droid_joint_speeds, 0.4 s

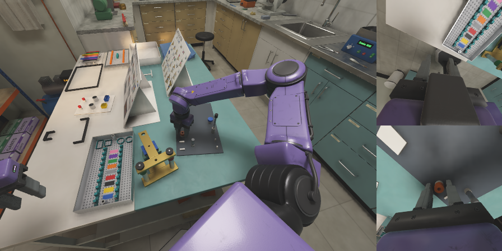R joints 123 60 39 108 78 77 83, 476 -321 29, 0 0 -100, -92 -40 0, 35. L joints 141 43 49 111 -30 -93 70, 454 187 201, 0 0 -100, -16 -99 0, 42. Torso joints 736. Base. Head -40 49. Camera 110 -50 600, 51 -42 -75, -64 -77 0

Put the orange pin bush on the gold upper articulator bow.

[0.09, 0.01, 0.00, 0.02, 0.01, 0.09, -0.04, 0.82, 0.00, 0.00, 0.00, 0.00, 0.00, 0.00, 0.00, 0.56, 0.000, 0.000, 0.000, 0.000, 0.00, 0.00]
